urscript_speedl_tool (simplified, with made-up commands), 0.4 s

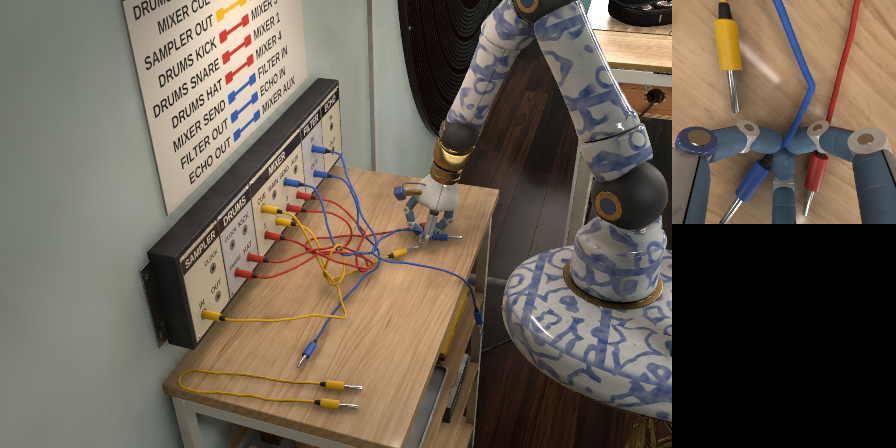R 135 892 1267, -26 96 4, 13 0 99, 3, tips 0 -11 134, 8 5 135, -7 4 135. Base. Camera 896, -3 56 83, 100 5 0

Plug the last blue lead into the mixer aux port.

speedl(in_tool([0.011, -0.001, -0.026, 0.00, 0.00, 0.00]), a=5)
rq_move(255)
set_thumb([0.000, 0.009, -0.006])
set_index([-0.010, -0.007, -0.007])
set_middle([0.006, -0.004, -0.010])
set_base([0.000, 0.000, 0.000])
